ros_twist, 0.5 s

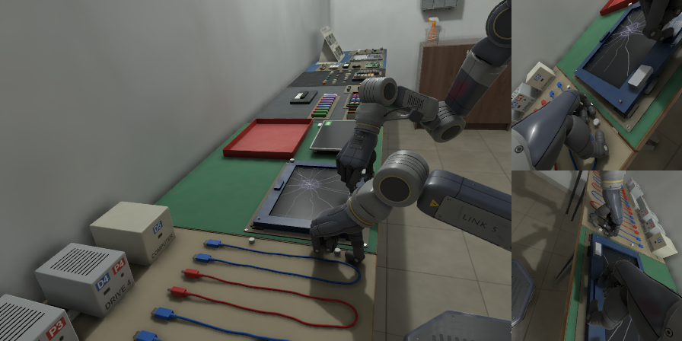R 392 -9 24, -4 -10 -99, 40 91 -10, 18, tips 17 24 107, 17 71 108, 6 44 75, -10 40 66, -21 39 60. L 425 218 -7, 0 0 -100, -94 35 0, 20, tips 17 -21 106, 17 -68 107, 7 -45 70, -10 -40 63, -22 -39 57. Base. Camera 355 759 444, 34 -84 -42, -94 -33 -10

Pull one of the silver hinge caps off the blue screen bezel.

right_twist: {linear: {x: 0.000, y: 0.000, z: 0.000}, angular: {x: 0.00, y: 0.00, z: 0.00}}
right_gripper: {position: 0.019}
right_thumb: {thumb_x: 0.000, thumb_y: 0.000, thumb_z: 0.000}
right_index: {index_x: 0.000, index_y: 0.000, index_z: 0.000}
right_middle: {middle_x: 0.000, middle_y: 0.000, middle_z: 0.000}
right_ring: {ring_x: 0.000, ring_y: 0.000, ring_z: 0.000}
right_little: {little_x: 0.000, little_y: 0.000, little_z: 0.000}
left_twist: {linear: {x: -0.001, y: 0.001, z: 0.003}, angular: {x: 0.00, y: 0.00, z: 0.00}}
left_gripper: {position: 0.014}
left_thumb: {thumb_x: 0.000, thumb_y: -0.007, thumb_z: 0.001}
left_index: {index_x: 0.001, index_y: 0.001, index_z: -0.001}
left_middle: {middle_x: 0.000, middle_y: 0.001, middle_z: 0.004}
left_ring: {ring_x: 0.000, ring_y: 0.000, ring_z: 0.005}
left_little: {little_x: 0.002, little_y: 0.001, little_z: 0.007}
cmd_vel: {linear: {x: 0.000, y: 0.000}, angular: {z: 0.000}}
